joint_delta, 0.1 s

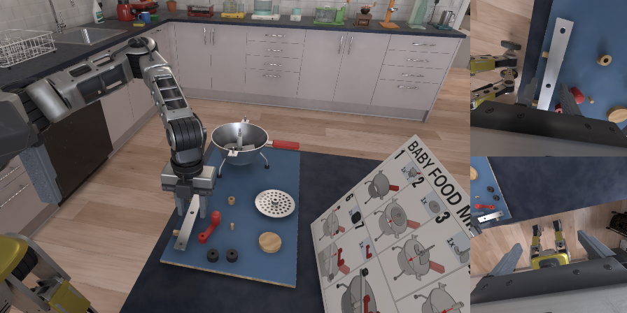R joints 140 28 -99 99 -44 98 -109, 332 -80 1222, 0 0 -100, 0 -100 0, 110. L joints 115 57 -123 116 97 -74 -33, 391 249 943, 0 0 -100, 100 4 0, 43. Torso joints 414. Base. Camera 574 -219 1438, -14 81 -57, 98 18 2

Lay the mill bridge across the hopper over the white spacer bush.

L496500498500495505502500 B500500500
